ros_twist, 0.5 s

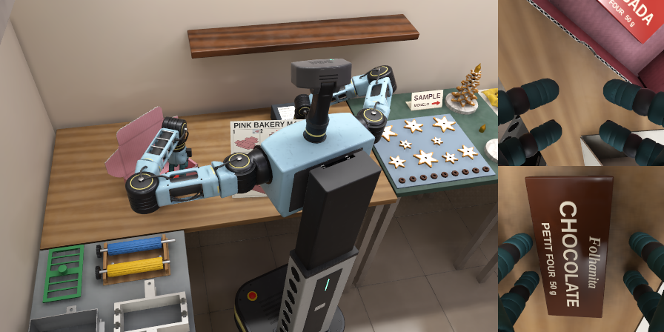R 415 -211 21, 7 -2 -100, -97 23 -7, 76, tips 19 -46 131, 19 46 131, -19 46 131, -19 -46 131. L 369 327 135, -1 0 -100, 87 -50 0, 28, tips 19 22 109, 19 -22 109, -19 -22 109, -19 22 109. Base. Camera -695 632 1351, 59 -33 -73, -46 -89 3

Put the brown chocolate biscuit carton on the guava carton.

right_twist: {linear: {x: -0.001, y: -0.001, z: -0.006}, angular: {x: 0.03, y: 0.10, z: 0.00}}
right_gripper: {position: 0.057}
right_thumb: {thumb_x: 0.000, thumb_y: 0.011, thumb_z: 0.000}
right_index: {index_x: 0.000, index_y: -0.010, index_z: 0.000}
right_middle: {middle_x: 0.000, middle_y: -0.010, middle_z: 0.000}
right_ring: {ring_x: 0.000, ring_y: 0.008, ring_z: 0.000}
left_twist: {linear: {x: 0.000, y: 0.000, z: 0.000}, angular: {x: 0.00, y: 0.00, z: 0.00}}
left_gripper: {position: 0.028}
left_thumb: {thumb_x: 0.000, thumb_y: 0.000, thumb_z: 0.000}
left_index: {index_x: 0.000, index_y: 0.000, index_z: 0.000}
left_middle: {middle_x: 0.000, middle_y: 0.000, middle_z: 0.000}
left_ring: {ring_x: 0.000, ring_y: 0.000, ring_z: 0.000}
cmd_vel: {linear: {x: 0.000, y: 0.000}, angular: {z: 0.000}}
